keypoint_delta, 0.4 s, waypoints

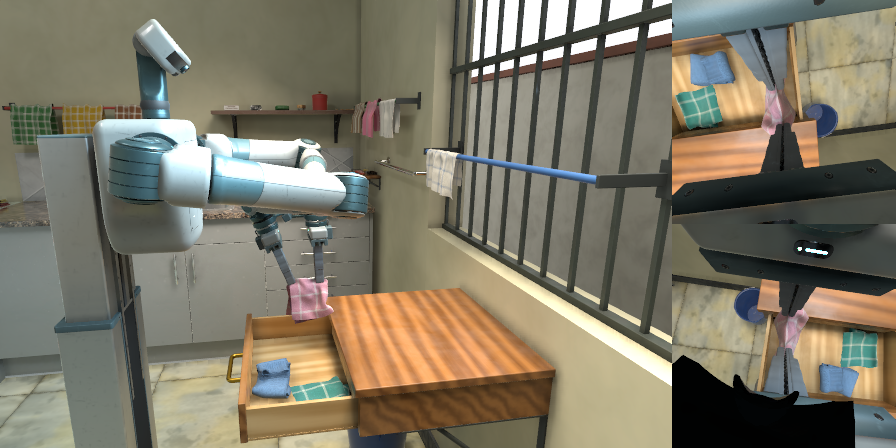R -139 454 1212, 35 94 5, 15 -1 -99, 3. L -53 455 1228, 4 100 0, -16 0 99, 2. Base. Camera 1372, 0 23 97, 100 1 0

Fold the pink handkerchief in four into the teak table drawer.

R497553503500500506501500497 L497554503501499496499499505 B500500500
